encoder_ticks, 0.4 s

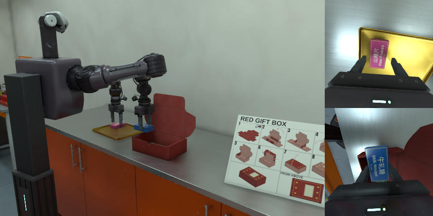R joints 117 63 -125 120 -75 5 63, 405 -284 127, 0 0 -100, 99 -17 0, 55. L joints 90 7 -117 48 -69 18 124, 616 107 46, 0 0 -100, -18 -98 0, 74. Torso joints 837. Base. Camera -896 -1240 620, 82 53 -24, 54 -84 -2
3375,2763,626,3408,1199,2103,2768,55,3073,2126,716,2594,1260,2249,3461,74,837,0,0,2048

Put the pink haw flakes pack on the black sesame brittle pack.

3376,2764,626,3409,1198,2103,2768,51,3051,2124,709,2583,1280,2242,3444,74,837,0,0,2048
